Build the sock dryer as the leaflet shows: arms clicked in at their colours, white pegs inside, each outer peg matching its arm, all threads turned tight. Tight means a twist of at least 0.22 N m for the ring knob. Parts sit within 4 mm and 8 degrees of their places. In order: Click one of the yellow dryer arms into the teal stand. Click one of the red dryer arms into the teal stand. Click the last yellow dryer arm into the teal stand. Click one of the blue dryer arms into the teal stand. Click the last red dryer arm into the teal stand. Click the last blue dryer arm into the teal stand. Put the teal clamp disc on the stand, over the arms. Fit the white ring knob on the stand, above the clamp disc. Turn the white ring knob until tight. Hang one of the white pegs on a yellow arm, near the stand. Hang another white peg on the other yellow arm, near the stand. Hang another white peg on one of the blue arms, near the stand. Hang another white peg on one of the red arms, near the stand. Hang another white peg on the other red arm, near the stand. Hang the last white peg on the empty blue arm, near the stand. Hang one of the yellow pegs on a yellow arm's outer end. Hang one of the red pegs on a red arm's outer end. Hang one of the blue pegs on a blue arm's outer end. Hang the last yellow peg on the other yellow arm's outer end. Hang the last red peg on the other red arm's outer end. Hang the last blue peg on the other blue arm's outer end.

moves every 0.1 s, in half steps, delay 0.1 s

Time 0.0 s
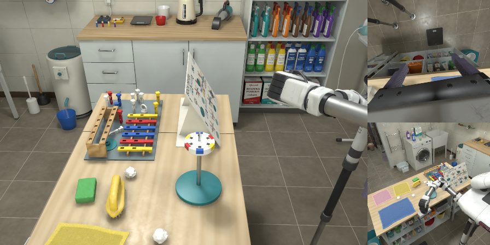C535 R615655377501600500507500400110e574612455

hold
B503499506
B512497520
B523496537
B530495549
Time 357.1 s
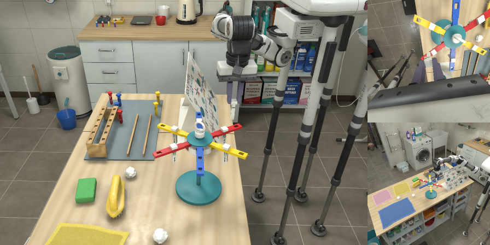C535 R539632468500600500400500492019e540601554

B507532491
B506528492
B505524493
B504519494
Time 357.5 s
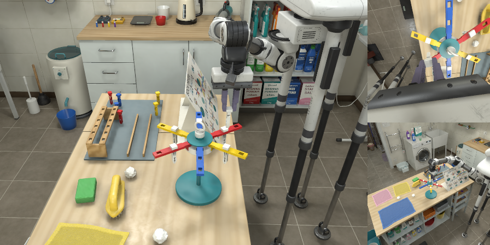C535 R534632457500600500400500495019e538600543

B503513496
B502508498
B501504499
B504507498
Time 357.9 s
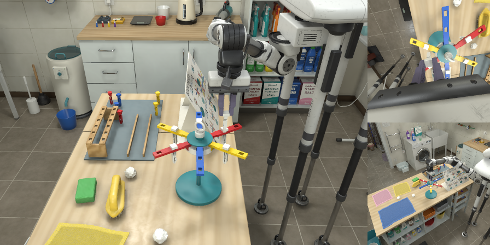C535 R532632452500600500400500496019e536601539

B509515495
B515524491
B519530489
B520532489
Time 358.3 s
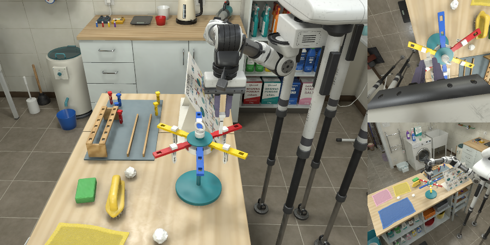C535 R527632449500600500400500498019e533600535

B518530490
B514523493
B508513496
hold
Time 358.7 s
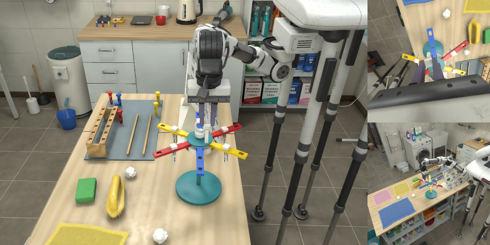C535 R516632439500600500400500501019e525601525

hold
hold
hold
hold
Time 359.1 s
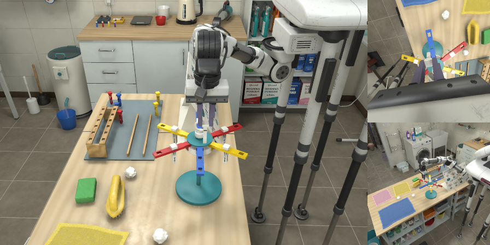C535 R516632439500600500400500501019e524600525

hold
hold
R498508500
R494522501
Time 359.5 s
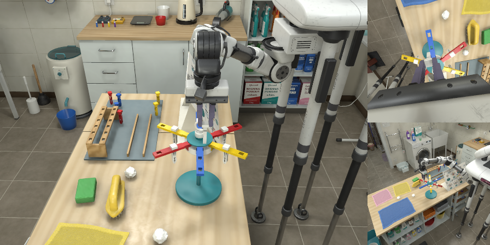C535 R516632439500600500400500501019e524601525

R490540501500502500500
R488552501
R492546503500502500500
R494530501
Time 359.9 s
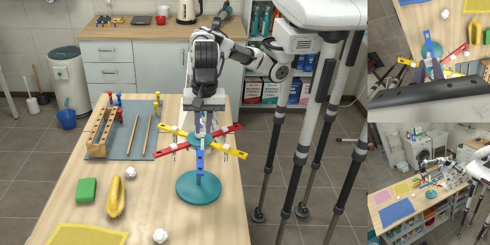C535 R514640439500600500400500502019e522604526

R498514500
hold
R500500500
hold
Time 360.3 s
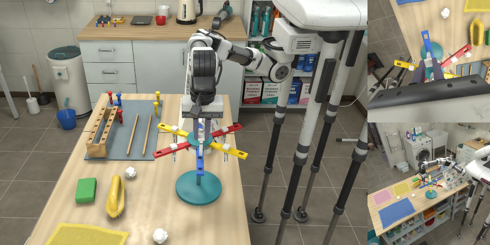C535 R513644439500600500400500503019e520605527

R500500500
R498508498
R496516496500500498500
R496520496
R498520498
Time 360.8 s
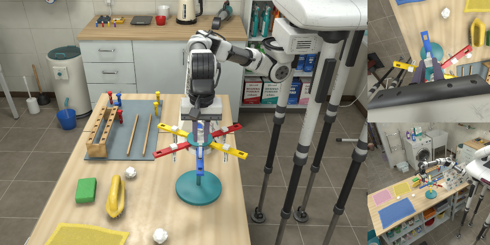C535 R513646439501600500400501503019e520606527

R500512500
hold
hold
R500510500
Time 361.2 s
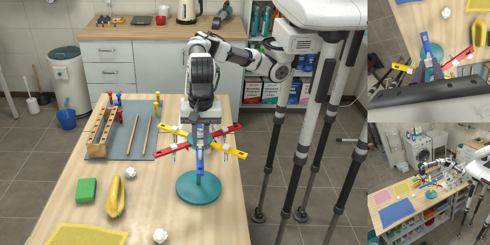C535 R512648439501600500400501503019e519608527

R500520500
R500532500
R500542500
R500544500
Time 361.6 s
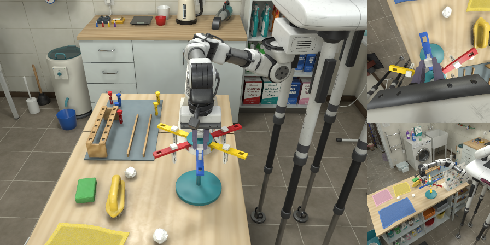C535 R513653439501600500400501502019e518609528

R498540500
R498530500
R500520500
R500510500
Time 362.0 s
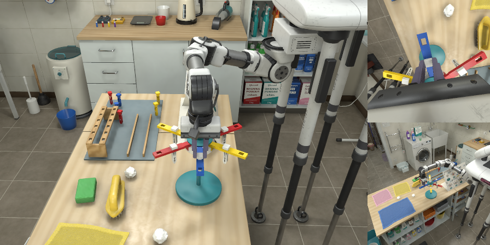C535 R512661439501600500400501503019e516613528

hold
hold
R500502500500500500511
hold
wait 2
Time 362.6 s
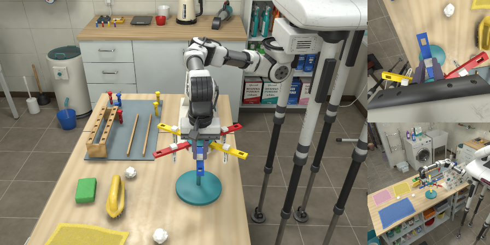C535 R512662439501600500400501503024e516613529

hold
R500498500
R500492500
R500480500
R500456500
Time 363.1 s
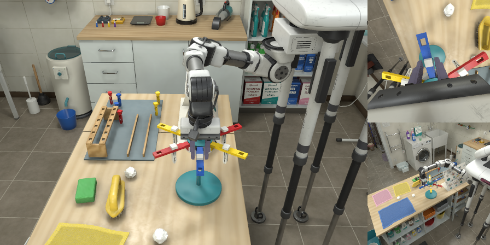C535 R512661439501600500400501503030e516613529

R500428500
R499410510500500500503
R495402527500502500500
R485416552500508500500
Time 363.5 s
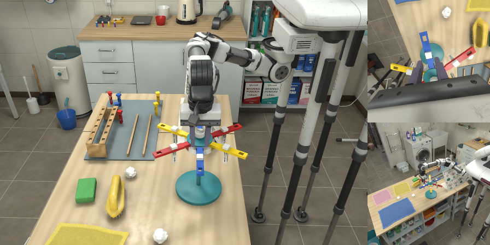C535 R512647439501600500400501503030e519607528

R479446581500516500500
R475476601502520500500
R472492610502522500500
R472502610500520500500
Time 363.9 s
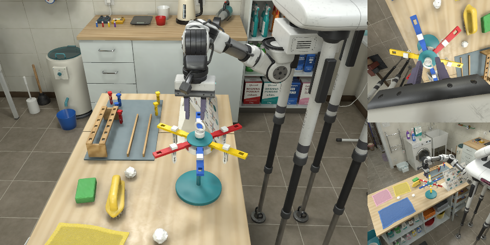C535 R508635455501600500401501513033e518600542

R474510609500518500500
R472516612502516500500
R472522610502516500500
R473528607500516498500
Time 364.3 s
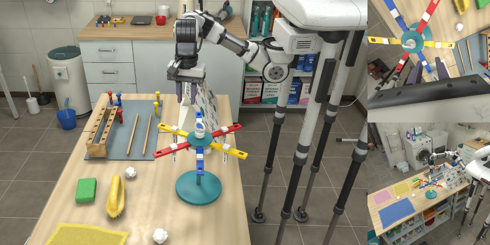C535 R502636479500600500404500526033e517599566

R473530607500516498500
R473532605502520500500
R473536605502524500500
R473538603500524500500
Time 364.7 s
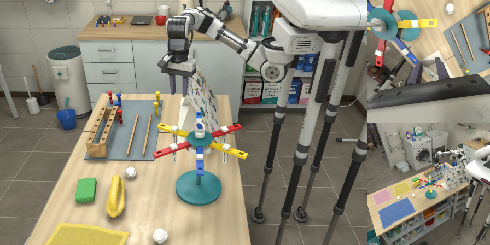C535 R496642502500600499408501539033e520603588

R473540603500524500500
R475540603502524500500
R475542601502522500500
R475544601500522500500
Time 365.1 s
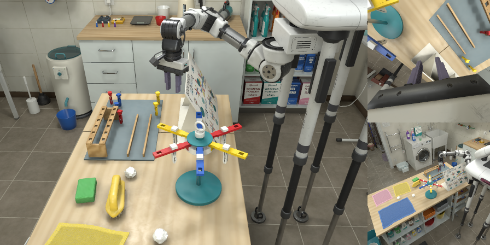C535 R490651525500600499417501555033e527608606

R475544601500522500500
R475544601502520500500
R475546601502520500500
R475546601500520500500
